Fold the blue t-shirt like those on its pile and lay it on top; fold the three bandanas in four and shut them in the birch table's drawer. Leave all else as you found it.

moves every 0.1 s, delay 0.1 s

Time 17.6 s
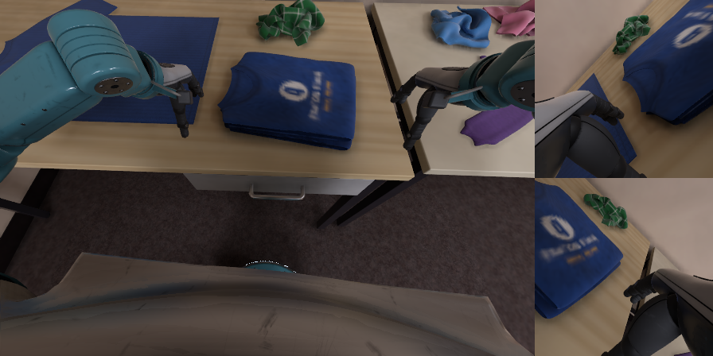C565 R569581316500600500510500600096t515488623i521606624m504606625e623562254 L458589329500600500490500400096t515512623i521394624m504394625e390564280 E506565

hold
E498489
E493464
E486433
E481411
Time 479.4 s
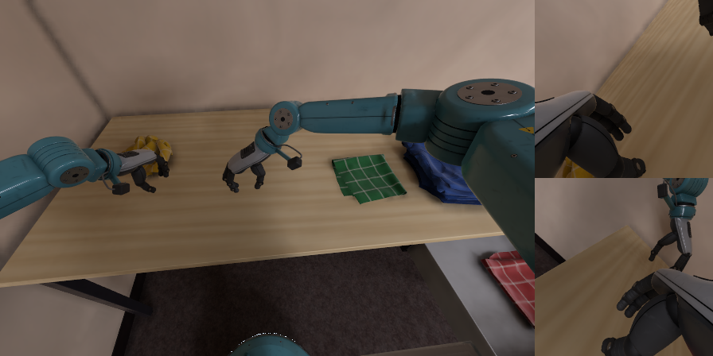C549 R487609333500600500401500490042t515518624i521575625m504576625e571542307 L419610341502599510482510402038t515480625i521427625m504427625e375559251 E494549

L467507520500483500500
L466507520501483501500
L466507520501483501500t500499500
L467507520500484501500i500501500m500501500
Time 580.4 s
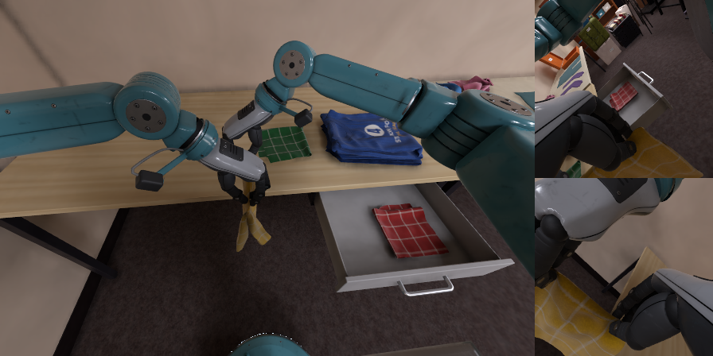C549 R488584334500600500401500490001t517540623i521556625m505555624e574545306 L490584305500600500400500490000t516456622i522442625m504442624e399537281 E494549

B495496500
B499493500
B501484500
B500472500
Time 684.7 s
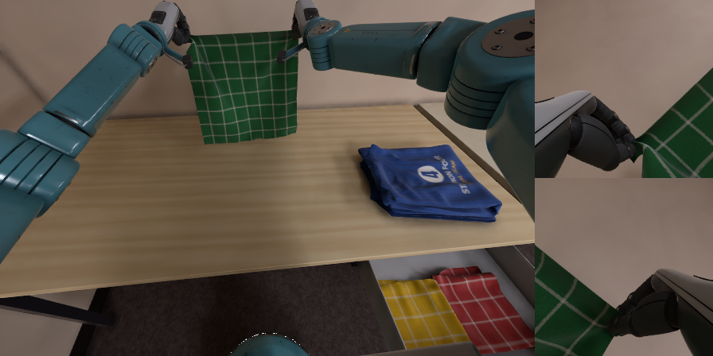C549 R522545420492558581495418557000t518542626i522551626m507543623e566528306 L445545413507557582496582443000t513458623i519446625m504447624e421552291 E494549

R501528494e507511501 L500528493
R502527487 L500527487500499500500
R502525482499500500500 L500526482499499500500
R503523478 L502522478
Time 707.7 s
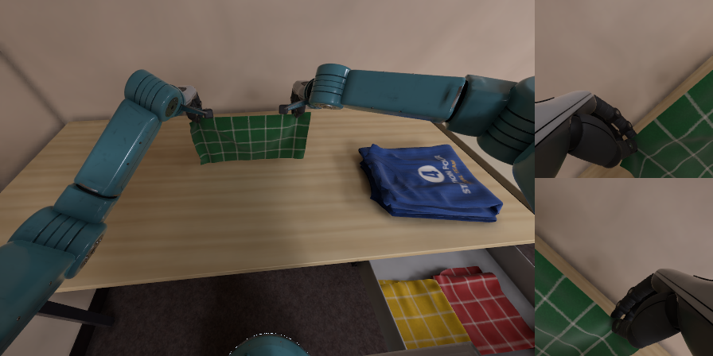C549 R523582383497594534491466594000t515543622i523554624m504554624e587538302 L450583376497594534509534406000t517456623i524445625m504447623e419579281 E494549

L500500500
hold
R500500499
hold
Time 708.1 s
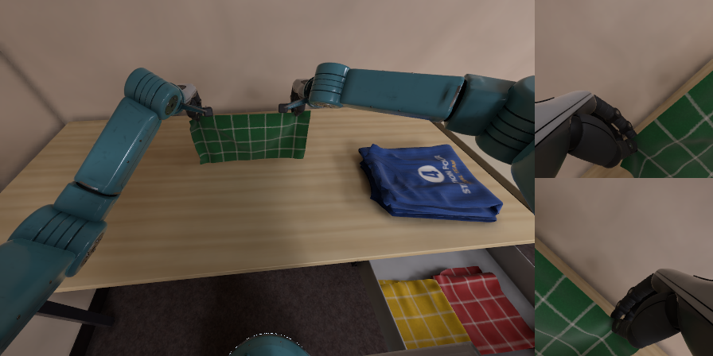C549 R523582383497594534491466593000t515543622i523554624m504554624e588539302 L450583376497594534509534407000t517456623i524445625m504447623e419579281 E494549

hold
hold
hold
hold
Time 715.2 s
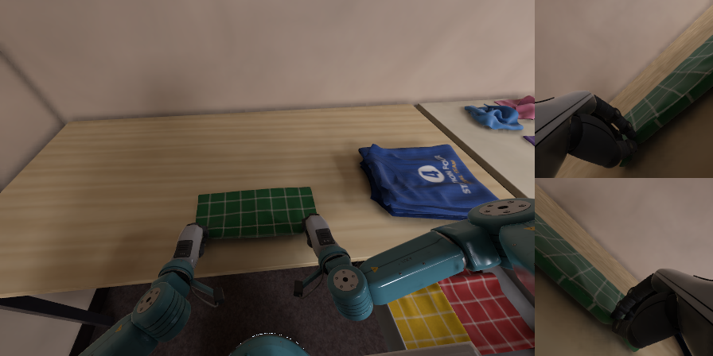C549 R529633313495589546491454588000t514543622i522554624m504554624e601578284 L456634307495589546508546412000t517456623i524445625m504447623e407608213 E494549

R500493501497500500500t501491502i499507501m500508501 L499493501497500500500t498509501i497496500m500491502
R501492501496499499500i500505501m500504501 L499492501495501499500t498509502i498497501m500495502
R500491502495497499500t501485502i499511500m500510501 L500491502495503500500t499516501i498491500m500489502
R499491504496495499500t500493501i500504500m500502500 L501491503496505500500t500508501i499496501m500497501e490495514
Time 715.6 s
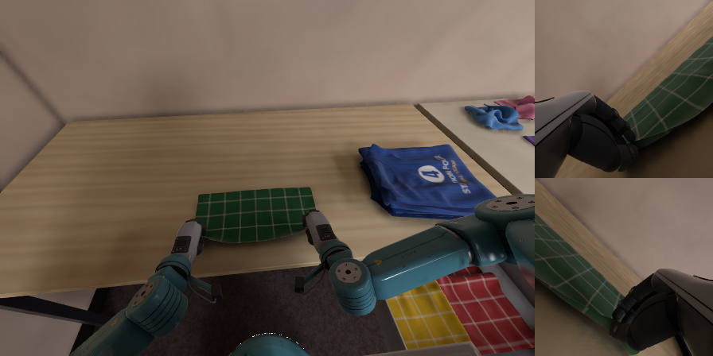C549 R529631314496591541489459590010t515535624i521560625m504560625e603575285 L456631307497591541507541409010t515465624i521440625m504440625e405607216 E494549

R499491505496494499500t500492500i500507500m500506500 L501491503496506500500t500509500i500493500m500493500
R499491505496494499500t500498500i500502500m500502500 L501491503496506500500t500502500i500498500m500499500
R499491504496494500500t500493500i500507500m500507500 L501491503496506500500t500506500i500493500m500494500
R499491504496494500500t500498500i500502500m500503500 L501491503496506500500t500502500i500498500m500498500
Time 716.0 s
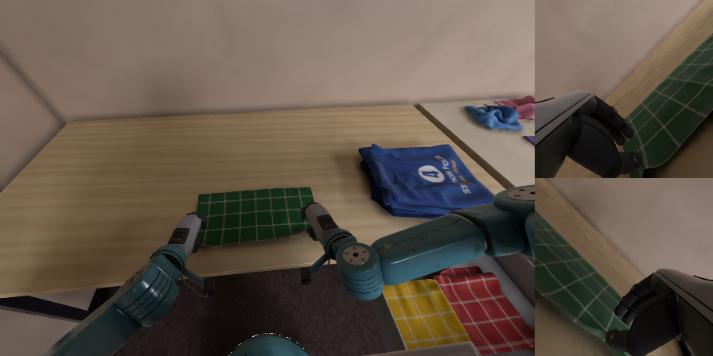C549 R529627316493593535480464591026t515527624i521567625m504567625e606569285 L457627308500593536498536407025t515473624i521433626m504433625e401605221 E494549

R499491505496494499500t500493500i500507500m500507500 L501492503496506500500t500507500i500493500m500493500
R499491505496494499500t500498500i500502500m500502500e506484502 L501492503496506500500t500502500i500499500m500498500
R499492504497494499500t500493500i500506500m500506500e505484502 L501491503496506500500t500507500i500494500m500493500
R499492504497494499500t500497500i500502500m500502500 L502491502496506500500t500502500i500498500m500498500
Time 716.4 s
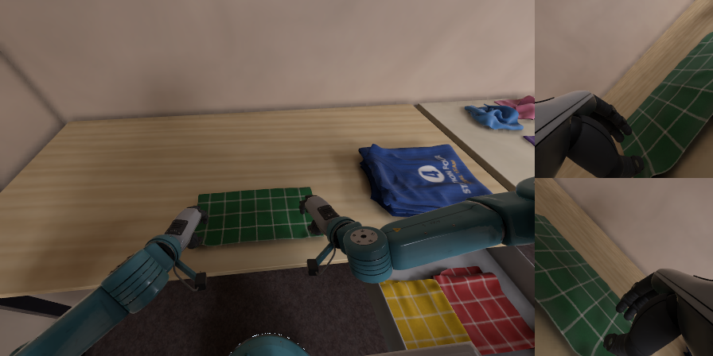C549 R528623317492595530472469591033t515523624i521571625m504571625e609562286 L457624309502595531491531405033t515477624i521429626m504429625e398602226 E494549

R499493503497496500500t500495500i500504500m500504500 L501493502497504500500t500505500i500495500m500496500
R499494503498497500500 L500495502498503500500
R500497502499498500500t500498500 L500497501
hold
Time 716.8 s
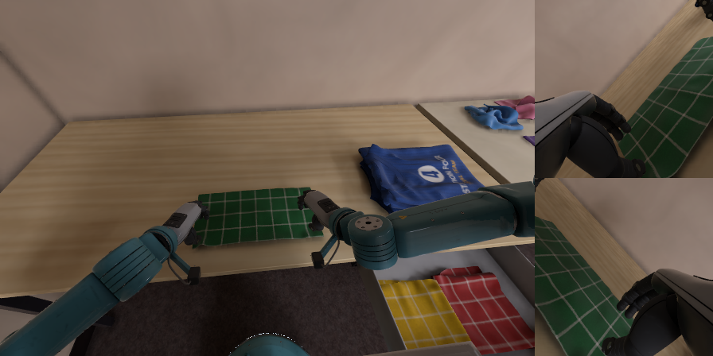C549 R528621318491596526468472590042t515518624i521575625m504575625e611559286 L458621310504596528486528405041t515481624i521425626m504425625e396601229 E494549

hold
hold
Re501505497
Re504514491
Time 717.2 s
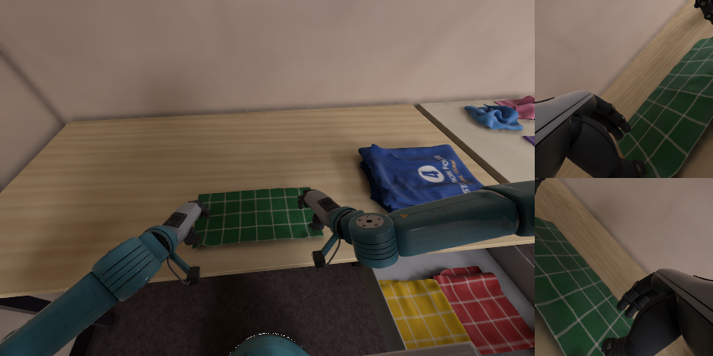C549 R528621318491596526468472590042t515518624i521575625m504575625e611560285 L458621309504596528486528405042t515482624i521425626m504425625e396601229 E494549

Re506520486
Re505522484
Re504522484
Re503522483
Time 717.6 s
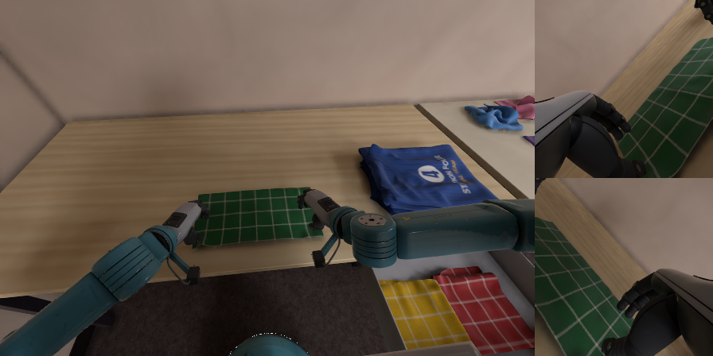C549 R528621318491596526468472590042t515518624i521575625m504575625e613568279 L458621309504596528486528405042t515482624i521425626m504425625e396601229 E494549

Re502522483
Re501521483
Re499521483
Re498521483
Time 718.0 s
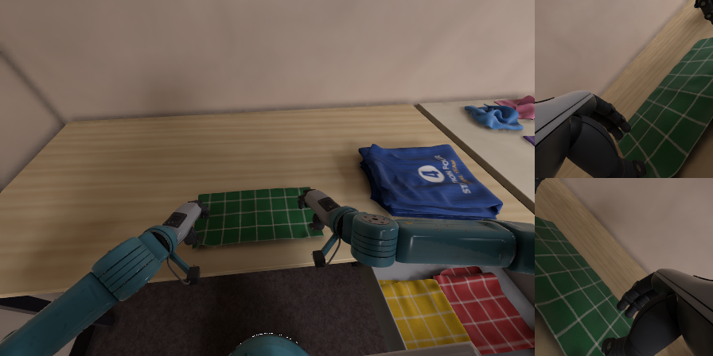C549 R528621318491596526468472590042t515518624i521575625m504575625e614577272 L458621310504596528486528405042t515482624i521425626m504425625e396601229 E494549

Re498517486
hold
hold
hold
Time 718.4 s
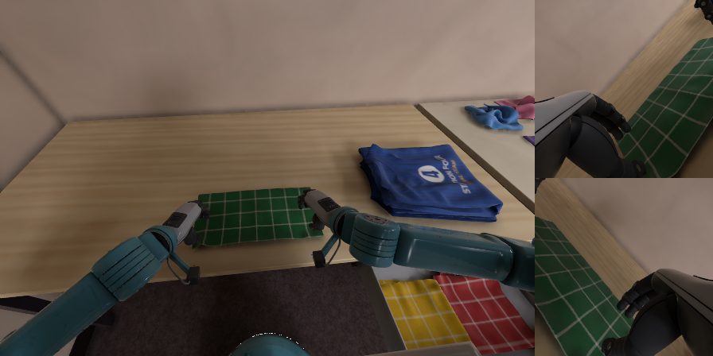C549 R528621318491596526468472590042t515518624i521575625m504575625e613581268 L458621309504596528486528405042t515482624i521425626m504425625e396601229 E494549

R497500503499497499500 L503500501499504500500
R494499507498493499500 L506499502498508501500
R490498513498488498500 L509498503497512502500
R488497516497485498500 L512498503497514502500
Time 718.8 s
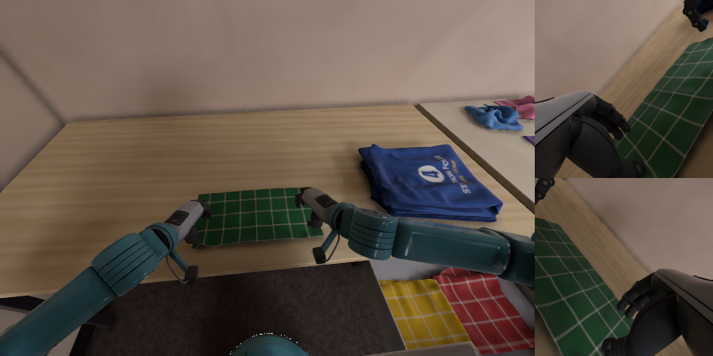C549 R525621322490597523456475586042t515518624i521575625m504575625e613579271 L461621310505597524474525407042t515482624i521425626m504425625e395599233 E494549

R487497517497484498500 L514498503496516501500
R486497518497483498500 L513498504496517501500
R486497518497483497500 L513497504496517502500
R487497518497484497500 L513497504496516502500
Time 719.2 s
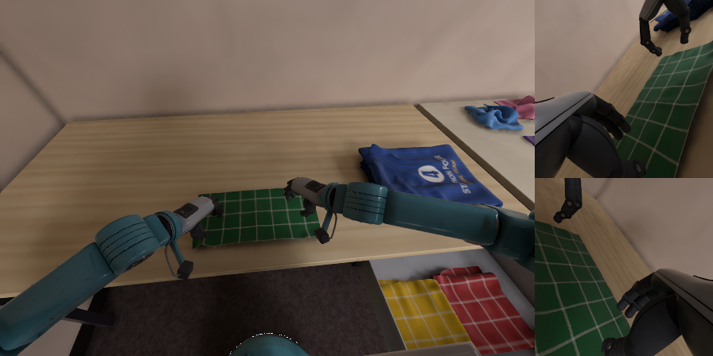C549 R520620328489598516438481576042t515518624i521575625m504575625e610574279 L466620311507598518454519413042t515482624i521425626m504425625e393595241 E494549

R487497517497484498500 L514497504497516501500
R487498518496484498500 L514497504497517501500
R486497518496483498500 L514497504496517502500
R486497517497483498500 L514498504496517502500
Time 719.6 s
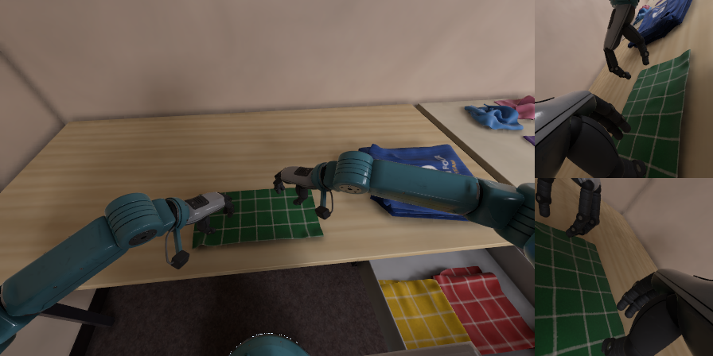C549 R514619335490599509421487560042t515518624i521575625m504575625e605568287 L472619313508599511434514426042t515482624i521425626m504425625e394591249 E494549

R485500514498484498500 L515501503497516502500
R484504511498484497500 L516504503498516502500
R483507508499484497500e476494516 L516507503498517502500
R482509506499484497500 L517509503499517502500
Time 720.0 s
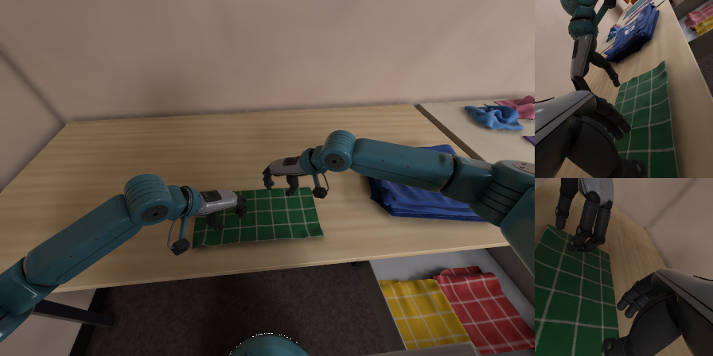C549 R507621340493600504408492537042t515518624i521575625m504575625e596565294 L479621314507600505416508446042t515482624i521425626m504425625e398589257 E494549

R482511505500484497500 L517510502499517502500
R482511505500484497500 L517511502499517502500
R482511505500484497500 L517510503499517502500
R481510505499484497500 L518510503499516502500
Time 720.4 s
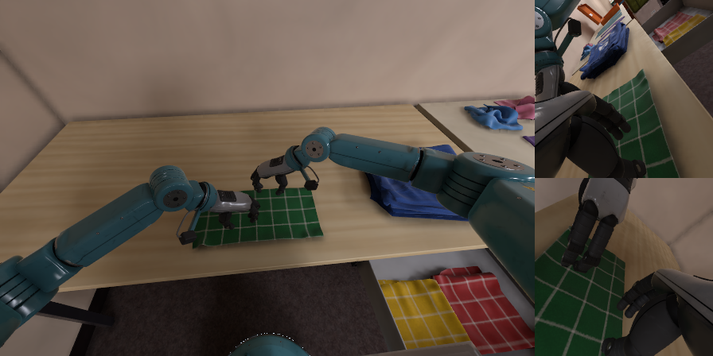C549 R500625342496600502402496518042t515518624i521575625m504575625e584566299 L485625315505600503406505466042t515482624i521425626m504425625e404588264 E494549

R481510505499484497500 L518510502499516502500
R482510504500485497500 L517510502499516502500
R486509503500487497500 L513509502499514501500
R490506502500491498500 L510506502500510501500
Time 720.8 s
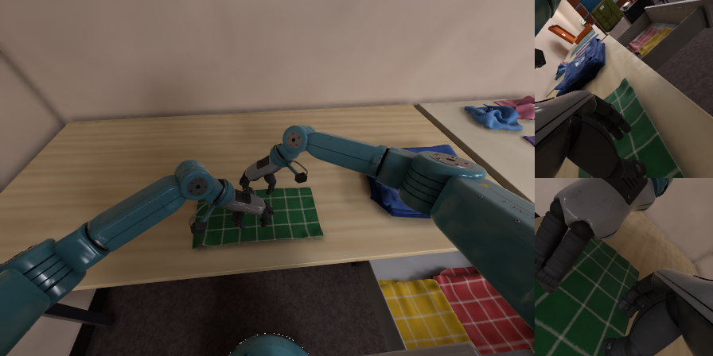C549 R493629344500600500400500496042t515518624i521575625m504575625e570568301 L492629316502600500401503488042t515482624i521425626m504425625e412588271 E494549

R494503501500495499500
L502501500
L500500500500500500500
hold
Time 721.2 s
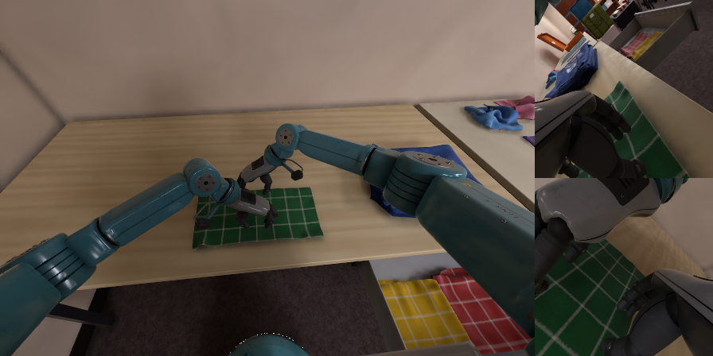C549 R492630344501600500400501492042t515518624i521575625m504575625e566568302 L493630316502600500400502492042t515482624i521425626m504425625e414588272 E494549

L500500500
R500501500 L500501499
R500503500 L500503499
R500506499 L500506499
R500509498 L500509499
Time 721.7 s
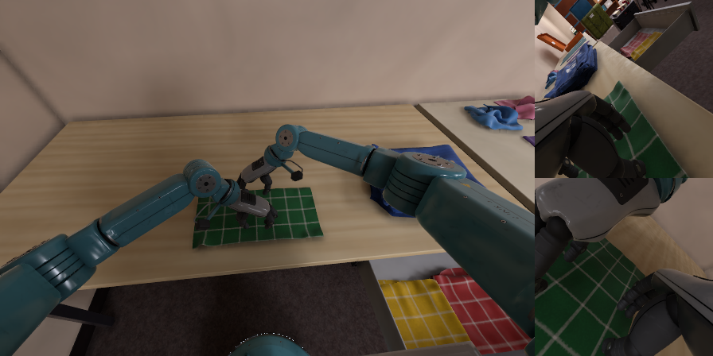C549 R492631344501600500400501492042t515518624i521575625m504575625e566569302 L493631316502600500400502492042t515482624i521425626m504425625e414588271 E494549

R500510498 L500510498
R500510499 L500510499
R500509500 L500509500
R500508500 L500507500
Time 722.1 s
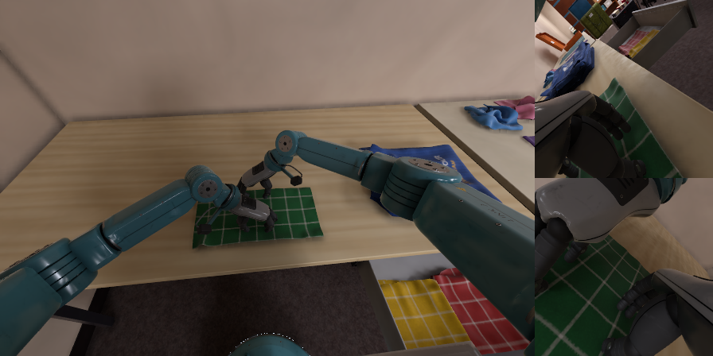C549 R492635343501600500400501492042t515518624i521575625m504575625e565571301 L493635315502600500400502492042t515482624i521425626m504425625e414590270 E494549

R500505500 L501504500
L500504500
Lm500499500
Rm501502501
Rt501501500 Lt501498501
Rt501503500i500498500m500499501 Lt501497501i500502500m500502500
Rt501506499m500499500 Lt501496500i500503500m500501500
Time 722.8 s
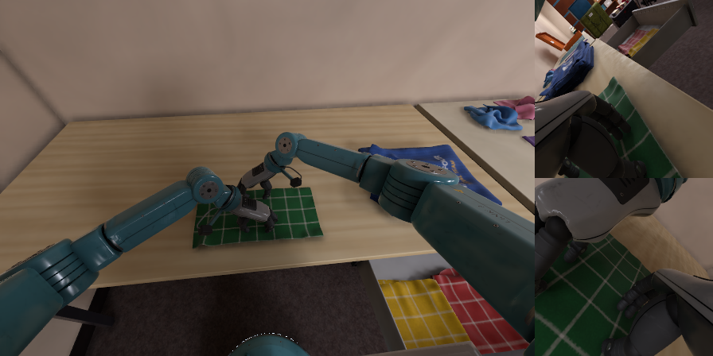C549 R491636344500600500400500492041t515518624i521575625m504574625e565572301 L494636316502600501400502492042t515482625i521425626m504425625e414590271 E494549

Rt501512498i500493499m500497499 Lt501489498i500508499m500504499
Rt501516497i499490498m500495499 Lt501484497i500510498m500505499
Rt501515497i499490498m500495499 Lt501483497i500510498m500506499
Rt501514497i500490498m500494499 Lt501487497i500509498m500505499
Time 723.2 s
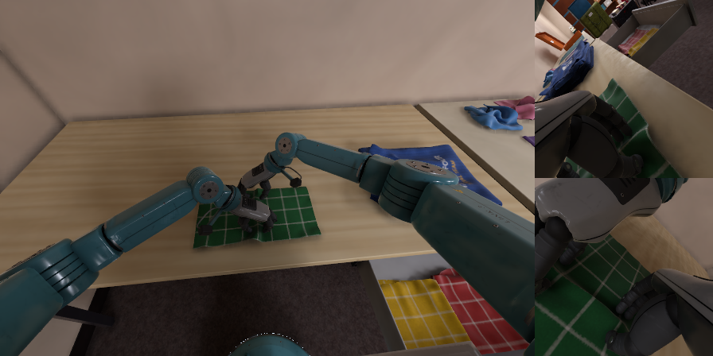C549 R491636343500600500400500492021t516532622i521566623m504570624e565572301 L494636316502600501400502492022t515470622i521434624m504431624e414590270 E494549

Rt500508499m500495500 Lt501494499i500505499m500504500
Rt499501501i500499501 Lt500500501i500502500
Rt499497501 Lt500504502i500500501
Rt499495502 Li500499501
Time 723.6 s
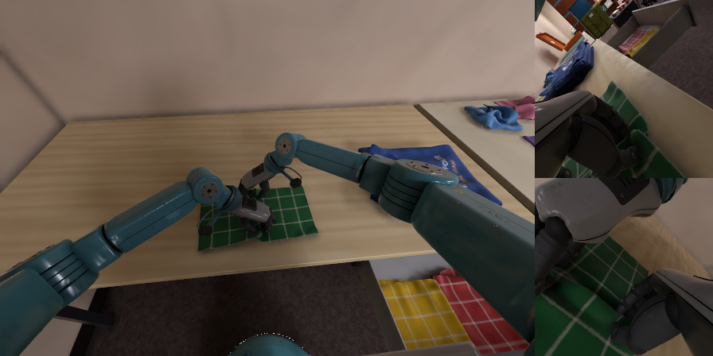C549 R491636343500600500400500492011t516537622i521561623m504566623e565572301 L494636316502600501400502492014t516465622i521438624m504435624e414590270 E494549

Ri500502501m500499501 Lt500502501i500500501m500501501
Rt500497501 Lt500502501
Rt500499501i500501501m500498501 Lt500501500i500501500m500502500
Rt500504499i500497500m500497500 Lt500495499i500504499m500504499
Rt501510497i500494498m500495499 Lt501491498i500507498m500505499
Rt502517494i500489496m500493498 Lt502484495i500511497m500506499
Rt502516494i500490496m500493498 Lt502483493i500512496m500506498
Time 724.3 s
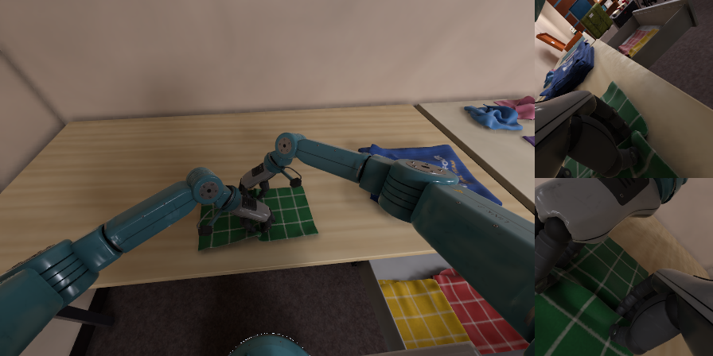C549 R491636343500600500400500492005t516539621i521558623m504562623e565572301 L494636316502600501400502492006t516461622i521442623m504439624e414590270 E494549

Rt502515494i500490497m500494499 Lt502484493i499511496m500506498
Rt502515493i499489496m500495499 Lt502484493i499511496m500506498
Rt502516493i499488496 Lt502484493i499512496
Rt502517493i499488496m500495499 Lt502483493m501506499
Ri499487496 Li499513495
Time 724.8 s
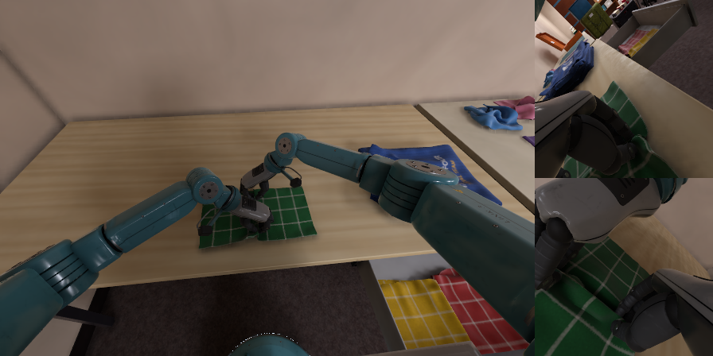C549 R491636343501600500400501492000t516542622i521557624m504557624e565572301 L494636316502600501400502492000t515459622i520444624m505444624e414590270 E494549

Rt502518492i499487495m501494498 Lt502481492i499513495m501506498
Rt502519492i499486495 Li499514495m500506498
Rm501494498
Rm500494498 Li500515494m500506497
Ri499485494 Lt503479491m500507497
Rt502520491m500493497
hold
hold
Li500515494
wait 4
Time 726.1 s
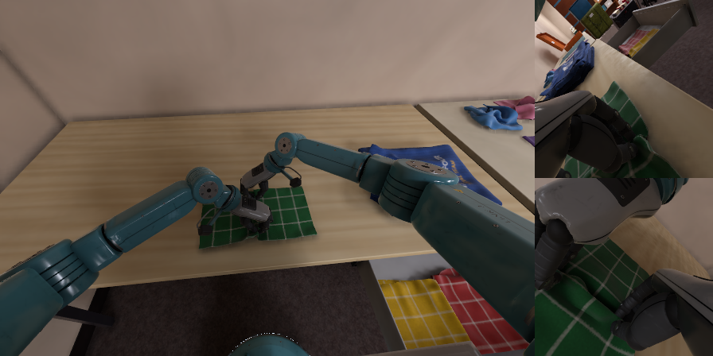C549 R491636343501600500400501492000t516541622i519556624m504556624e565572301 L494636316502600501400502492000t516460622i522445625m504445624e414590271 E494549

R502501501 L499500499
R502497501 L499497499
R501493501 L500493500i497515493
R500489501 L500488500
R500486501e505491504 L500486499
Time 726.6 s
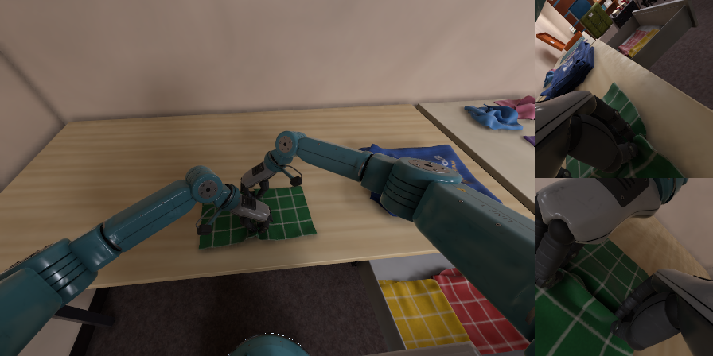C549 R492634343501600500400501492000t516541622i519556624m504555624e566570301 L494634315502600500400502492000t516460622i521445625m504445624e414589271 E494549

R500485501i501485494e505490504 L500486499i500516493
R501486501 L500486500500499501500
R500486501500499501500t502521491 L500486500
R500486500 L500487500
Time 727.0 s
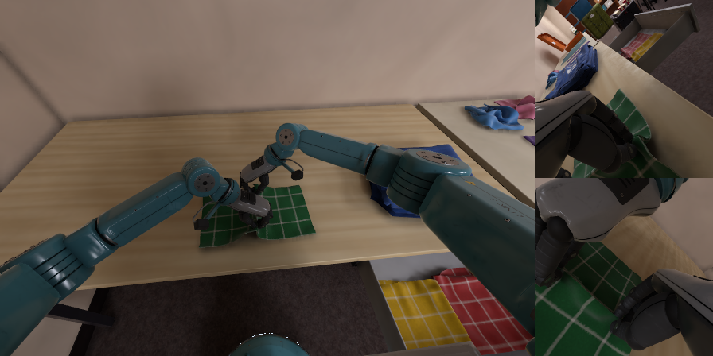C549 R492627343501600500400501492000t517541622i522555624m504555624e568567302 L494627315501600501400501491000t515460622i519445625m504445624e413587272 E494549

R500486500 L500487500
R500486500t501522490m500493497 L500486500499500501500
R500487500 L500486500
R500489500500499500500 L501489500
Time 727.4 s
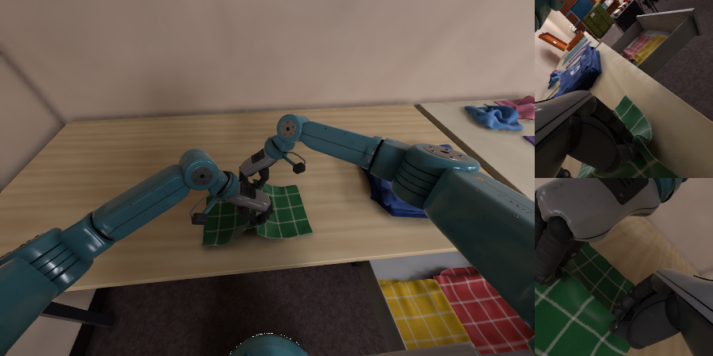C549 R492621343500600500400500491000t517542623i522555625m504556624e569564303 L493622315500600500400500491000t515460622i519445625m504445624e413584274 E494549

R500493501i497485493 L501492500500499500500
R500496501 L500496500
Ri498484493
hold
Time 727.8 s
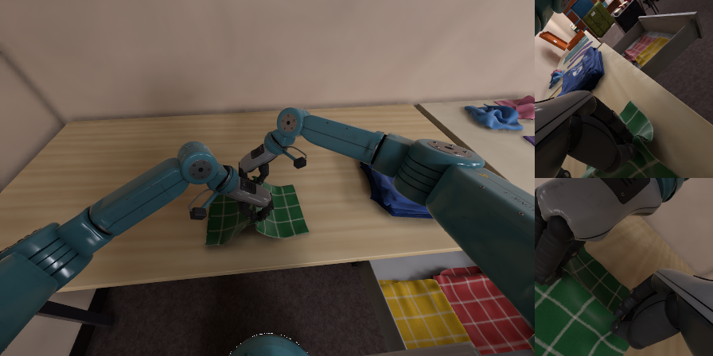C549 R492619343500600500401500490000t516541623i519556625m505555624e569563303 L494619315500600500400500490000t515460622i519445625m504445624e413584275 E494549

Rm501493497
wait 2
R500496500 L500496499
R500491500 L500491499e498493504
R500484500 L500484499
R500480500 L500481499
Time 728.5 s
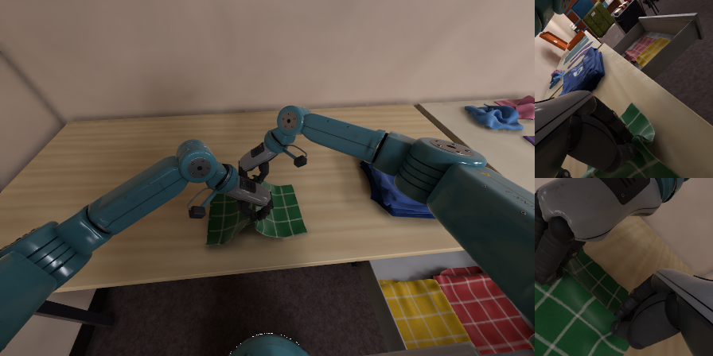C549 R492615343500600500401500490000t516541623i519556625m505555624e570562304 L494615315500600500400500490000t515460622i519445625m504445624e412582276 E494549

R500478500 L500478500
R500478500 L500478499
R500478500e503486503 L501478499
R500478500 L500479499
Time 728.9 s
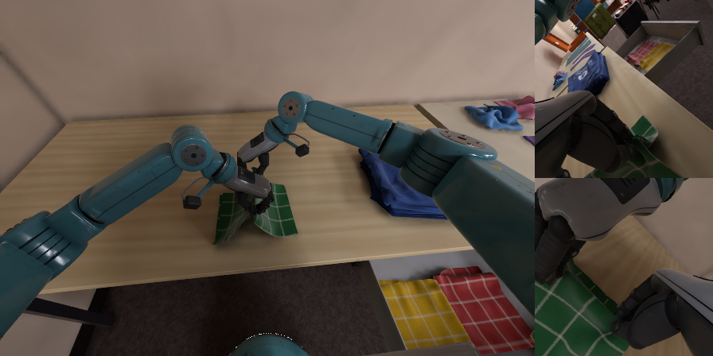C549 R492607343500600500401500490000t516541623i519556625m505555624e571557305 L493607315500600500400500490000t515460622i519445625m504445624e412578278 E494549

R500478499 L500478499
R500478499 L500479498
R500479499 L501479498
R500478499 L501479498
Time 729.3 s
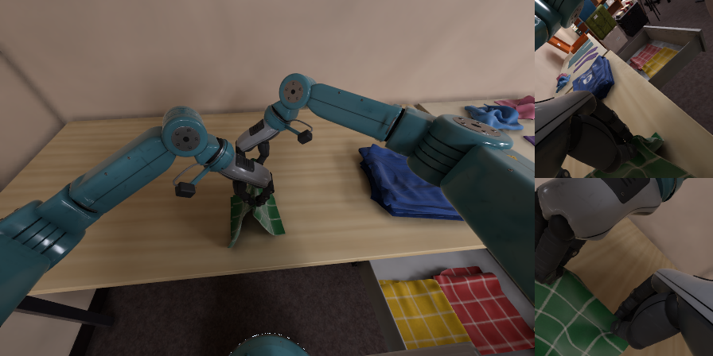C549 R492597343500600500401500490000t516541623i519556625m505555624e572552306 L494597314500600500400500490000t514460622i519445625m504445624e412574281 E494549

R500478498 L500478498
R500478498 L500478498
R500478499 L500478498
R500479499 L501480498
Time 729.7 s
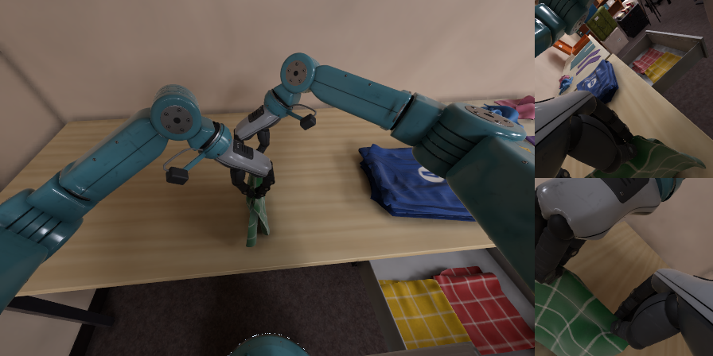C549 R492589342500600500401500490000t516541623i519556625m505555624e573548306 L494589314500600500400500490000t514460622i519445625m504445624e413570283 E494549

R499482499 L500483499
R500487499e500490500 L500488499
R500493500 L500493499
hold
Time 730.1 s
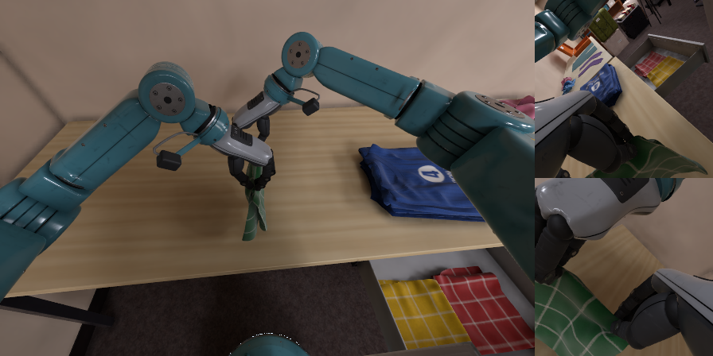C549 R492583342500600500401500490000t516541623i519556625m505555624e573545306 L494583313500600500400500490000t514460622i519445625m504445624e413567285 E494549

hold
hold
hold
hold
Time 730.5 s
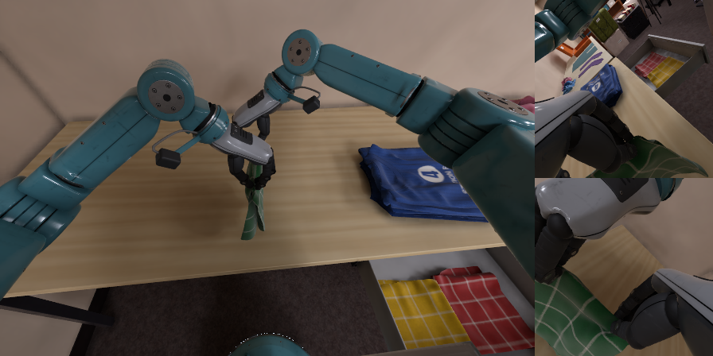C549 R492583342500600500401500490000t516541623i519556625m505555624e573545306 L494583313500600500400500490000t514460622i519445625m504445624e413567285 E494549

hold
L500501500
hold
hold
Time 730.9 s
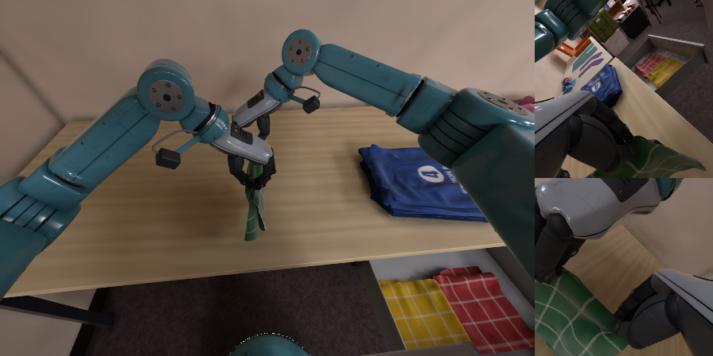C549 R492583342500600500401500490000t516541623i519556625m505555624e572545306 L494583313500600500400500490000t514460622i519445625m504445624e413567285 E494549

hold
hold
hold
hold
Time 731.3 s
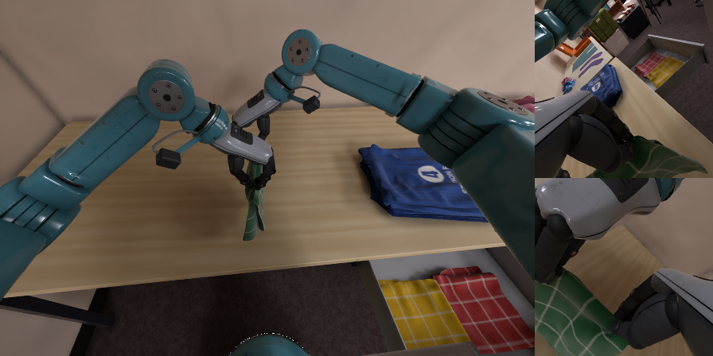C549 R492583342500600500401500490000t516541623i519556625m505555624e572545306 L494583313500600500400500490000t514460622i519445625m504445624e413567285 E494549

hold
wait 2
B499499500
B493497500
B482494500
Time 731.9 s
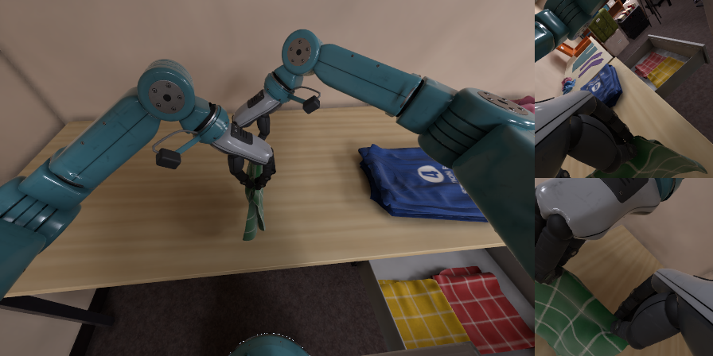C549 R492583342500600500401500490000t516541623i519556625m505555624e573545306 L494583313500600500400500490000t514460622i519445625m504445624e414567284 E494549

R500499498 B470491500
B460487500
B451483500
B445481500
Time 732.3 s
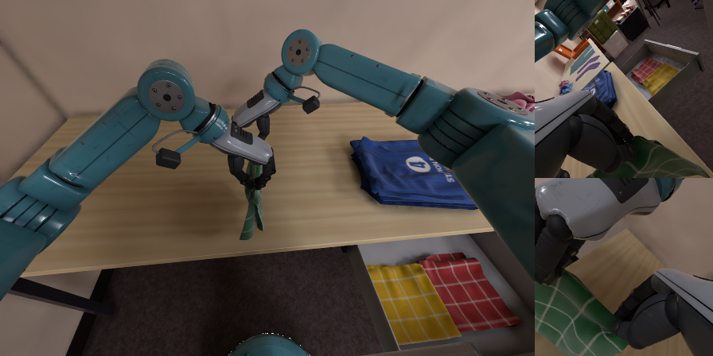C549 R492583342500600500401500490000t516541623i519556625m505555624e573545306 L494583313500600500400500490000t514460622i519445625m504445624e414567284 E494549

B441480500
B440480500
B441480500
B444481500
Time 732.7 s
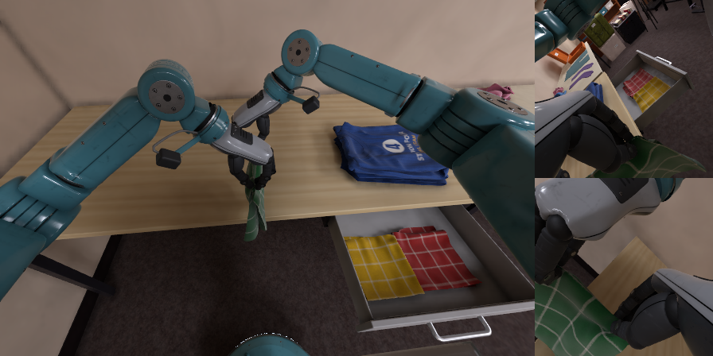C549 R492583342500600500401500490000t516541623i519556625m505555624e571545309 L494583313500600500400500490000t514460622i519445625m504445624e412567288 E494549

B449483500
B457485500
B467489500
B478492500
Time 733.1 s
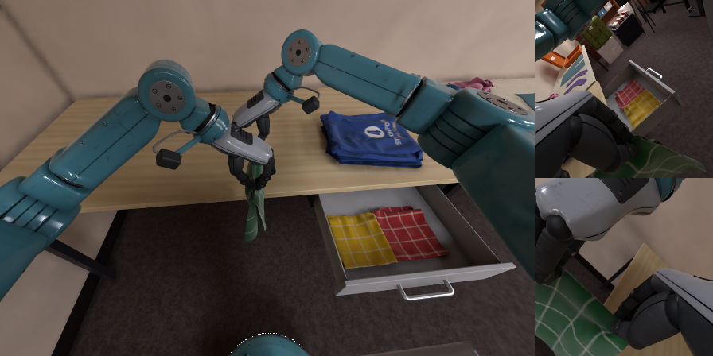C549 R492583342500600500401500490000t516541623i519556625m505555624e572545307 L494583314500600500400500490000t514460622i519445625m504445624e413567285 E494549

B490496500
B498496500
B501491500
B500481500
